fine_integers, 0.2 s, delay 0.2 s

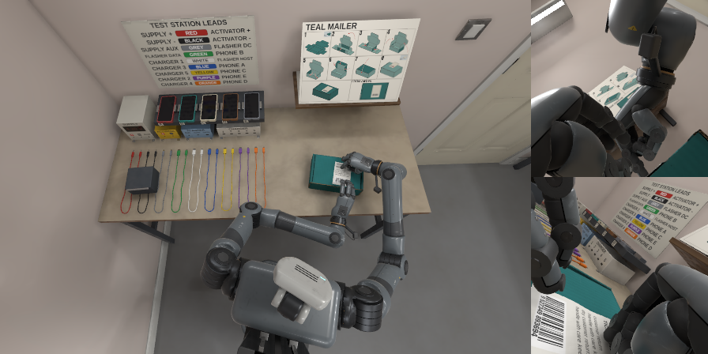R 638 -154 905, 18 44 -88, 29 83 48, 0, tips 23 44 81, 24 48 124, 6 44 75, -13 40 67. L 522 -173 922, 90 5 -42, -43 11 -90, 18, tips 16 -41 122, 26 -73 128, 6 -78 124, -15 -79 121. Base. Camera 67 38 1940, 39 13 -91, 23 -97 -3
63829,-15439,90481,5058,29034,7330,0,2318,4380,8051,2353,4773,12392,560,4399,7528,-1308,4001,6668,52168,-17317,92194,-14369,15588,-8568,1808,1637,-4126,12197,2585,-7337,12770,560,-7830,12434,-1543,-7880,12132,0,0,0

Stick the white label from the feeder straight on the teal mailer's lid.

63895,-15464,89832,5071,29090,7237,0,2322,4392,7989,2353,4272,12201,560,4421,7571,-1305,3988,6720,52244,-16799,92264,-14375,15600,-8557,2193,1643,-3231,12297,2597,-7342,12561,560,-7438,12435,-1476,-7493,12133,2,0,1
